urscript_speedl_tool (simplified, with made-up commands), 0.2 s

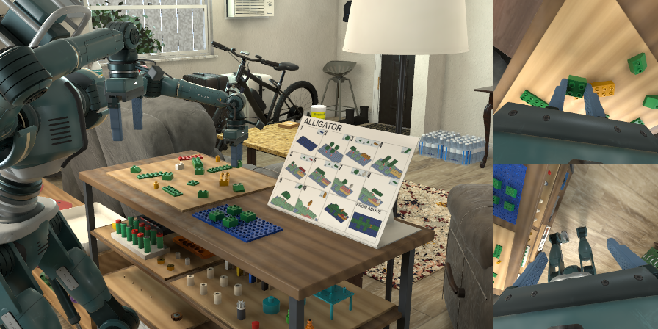R -274 264 1242, 0 100 0, -18 0 -98, 110. L -42 518 1877, 0 100 0, -38 0 -93, 30. Base. Camera 590, 0 27 96, 100 1 0

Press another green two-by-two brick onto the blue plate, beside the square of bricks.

right: speedl(in_tool([0.000, 0.000, 0.000, 0.00, 0.00, 0.00]), a=5)
right: rq_move(0)
left: speedl(in_tool([0.057, 0.218, -0.002, 0.00, -0.01, 0.35]), a=5)
left: rq_move(255)
set_base([0.000, 0.000, 0.00])
